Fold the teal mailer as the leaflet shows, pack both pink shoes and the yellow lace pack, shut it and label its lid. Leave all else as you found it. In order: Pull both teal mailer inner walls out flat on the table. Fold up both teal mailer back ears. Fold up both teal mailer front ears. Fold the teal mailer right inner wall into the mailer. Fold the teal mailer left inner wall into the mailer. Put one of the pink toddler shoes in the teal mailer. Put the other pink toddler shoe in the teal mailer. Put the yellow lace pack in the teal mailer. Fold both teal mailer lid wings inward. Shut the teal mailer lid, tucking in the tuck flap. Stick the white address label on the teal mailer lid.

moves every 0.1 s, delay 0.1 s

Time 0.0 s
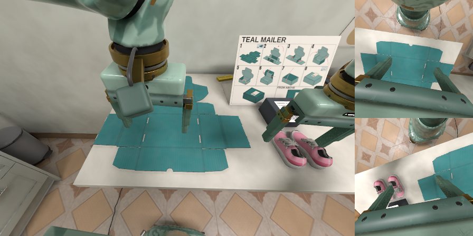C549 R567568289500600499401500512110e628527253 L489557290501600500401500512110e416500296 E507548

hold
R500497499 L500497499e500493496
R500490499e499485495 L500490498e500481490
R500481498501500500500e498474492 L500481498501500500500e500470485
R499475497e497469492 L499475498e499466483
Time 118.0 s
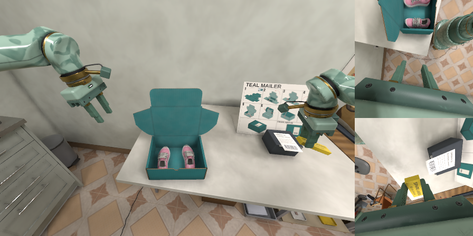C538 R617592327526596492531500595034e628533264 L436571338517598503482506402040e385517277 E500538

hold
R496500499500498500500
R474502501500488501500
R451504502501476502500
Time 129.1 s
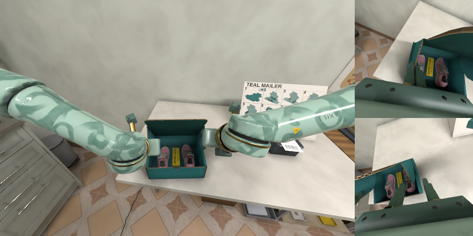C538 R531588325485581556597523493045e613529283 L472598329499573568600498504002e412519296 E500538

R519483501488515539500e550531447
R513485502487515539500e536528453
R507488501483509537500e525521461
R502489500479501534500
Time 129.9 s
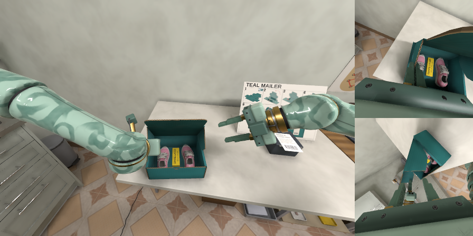C538 R536577326418553522533575443045e630547262 L472598329498573568600498504002e412519296 E500538

R484486505475493535500
R484487504476493535500
R483491503481494528500
R482495502489497517500
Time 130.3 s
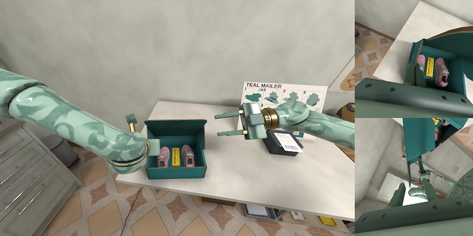C538 R530571328401510501505560420045e625560269 L472598329498573568600498504002e412519296 E500538

R477497500495498507500
R472499499499499502460
R478500499500500501460
R490500499500501500460
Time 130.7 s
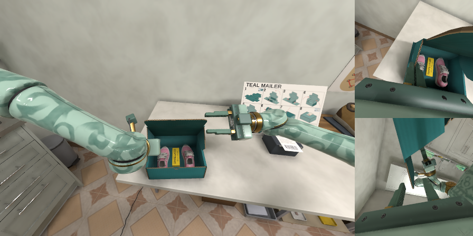C538 R519570329400500498502555416025e620563274 L473598329498573568600498504002e412519296 E500538

hold
hold
hold
L500500499500500500523
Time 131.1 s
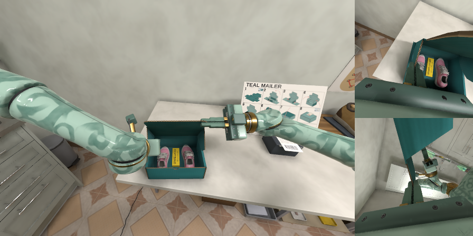C538 R518570329400500499501555416002e620563274 L472599329499573568600498504002e412519296 E500538

hold
hold
hold
L500494497498501501500
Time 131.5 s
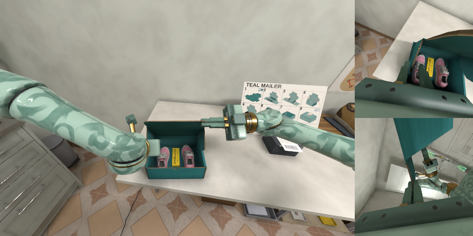C538 R518570329400500499501555416002e620563274 L472599329499573568600498504025e412520297 E500538

L498480488494504503500
L495467479490510506535
L494462476487522513500
R499503498504500500500 L494462478485532519500
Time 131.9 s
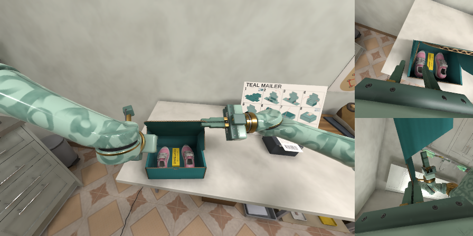C538 R518570329400500499501555416002e620563274 L471587322500581559599509487060e405510289 E500538

R500509492519500500500 L496463481485538522500
R500515487533500500500 L501465487485540522540
R500519488539500500500 L511468496486541518500
R501520490541499500500 L521472505485543514500
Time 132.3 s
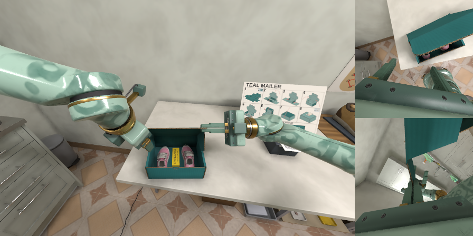C538 R518575324400500499500583444002e621569271 L471573317501592539569528433100e403499280 E500538

R500521492541500500500 L526475511485543512500
R500521493541500500500 L529479514486542511503
R500522494541500500500 L533488514488537510500
R500522496541500500500e496515493 L535500515489528507500
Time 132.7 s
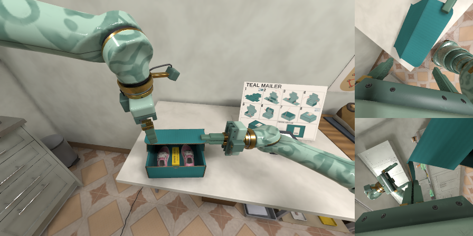C538 R519583321400500498500600500002e620576267 L483565322501599517515517403103e416497285 E500538

R500522499541500500500e495515494 L538515516490515503500
R500521501541500500500e493517496 L540526517491505501500
R500520504540501500500e491517497 L541532518491501500500
R500516506535501500500 L539534516492500499488
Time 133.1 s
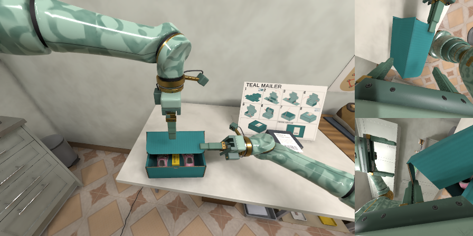C538 R519593321400500498499583556002e617583265 L500574329499600501500501400103e437506295 E500538

R500509504521500500500 L528536511495499499500
L515539505498499500500
L506540501
L501536499
